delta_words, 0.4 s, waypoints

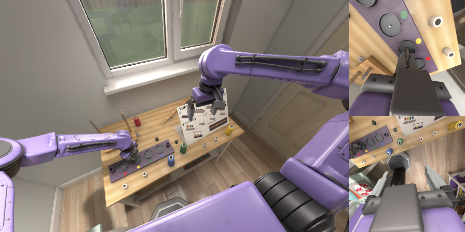R 112 353 317, 0 100 0, 95 0 31, 94. L -247 698 276, 0 100 0, -29 0 -96, 11. Base. Camera 781, 0 76 65, 100 0 0

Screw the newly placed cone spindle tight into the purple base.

R right 0 L right 0 cw 59 close 11 B500500500
